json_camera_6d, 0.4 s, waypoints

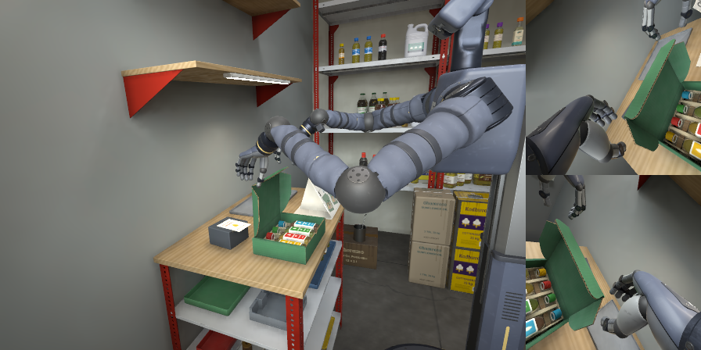R 99 -58 1184, -15 93 34, -98 -11 -14, 44, tips 15 18 124, 21 77 125, 4 77 125, -13 77 122, -28 79 109. L -29 16 937, -14 93 33, 54 35 -77, 44, tips 15 -17 125, 21 -77 126, 4 -76 126, -12 -77 122, -27 -79 109. Base. Camera 536, -5 -97 -25
{"right": {"position": [0.099, -0.058, 1.184], "rotation": [0.097, 0.357, -0.929, -0.984, -0.106, -0.143], "gripper": 0.044, "thumb": [0.015, 0.018, 0.124], "index": [0.021, 0.077, 0.125], "middle": [0.004, 0.077, 0.125], "ring": [-0.013, 0.077, 0.122], "little": [-0.028, 0.079, 0.109]}, "left": {"position": [-0.029, 0.016, 0.937], "rotation": [0.832, -0.071, 0.551, 0.537, 0.355, -0.765], "gripper": 0.044, "thumb": [0.015, -0.017, 0.125], "index": [0.021, -0.077, 0.126], "middle": [0.004, -0.076, 0.126], "ring": [-0.012, -0.077, 0.122], "little": [-0.027, -0.079, 0.109]}, "base": [0.000, 0.000, 0.000]}

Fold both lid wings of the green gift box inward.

{"right": {"position": [0.089, -0.030, 1.196], "rotation": [0.200, 0.390, -0.899, -0.961, -0.102, -0.258], "gripper": 0.044, "thumb": [0.015, 0.017, 0.124], "index": [0.021, 0.077, 0.125], "middle": [0.004, 0.077, 0.125], "ring": [-0.013, 0.076, 0.122], "little": [-0.028, 0.079, 0.109]}, "left": {"position": [-0.032, 0.036, 0.960], "rotation": [0.887, 0.002, 0.462, 0.421, 0.407, -0.810], "gripper": 0.044, "thumb": [0.015, -0.017, 0.125], "index": [0.021, -0.077, 0.126], "middle": [0.004, -0.076, 0.126], "ring": [-0.012, -0.077, 0.122], "little": [-0.027, -0.078, 0.109]}, "base": [0.000, 0.000, 0.000]}
